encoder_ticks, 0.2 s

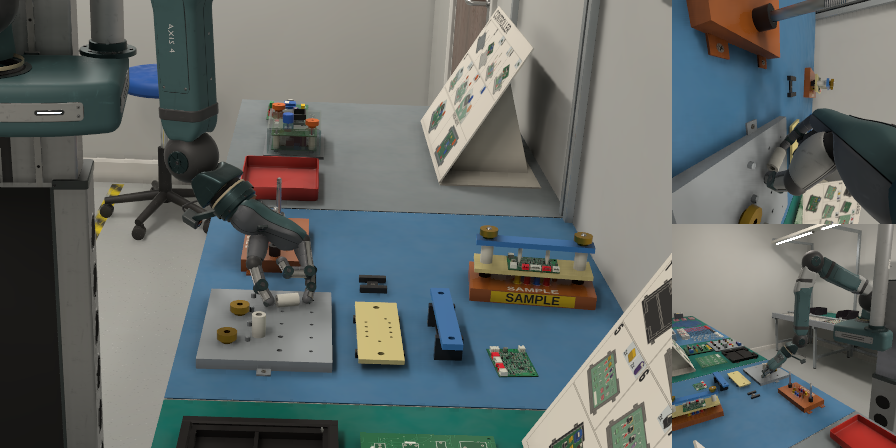R joints -60 54 123 -48 -57, 338 438 28, 65 11 -75, -21 98 -4, 24, tips 15 20 124, 15 74 125, 6 44 72. Torso joints 748. Base. Camera 1737 320 679, -93 12 -36, 11 99 4
1367,2661,3444,1500,1396,24,15,20,124,15,74,125,6,44,72,748,0,0,2048

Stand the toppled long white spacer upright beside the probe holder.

1367,2654,3447,1504,1396,25,15,19,125,15,74,125,6,44,74,748,0,0,2048
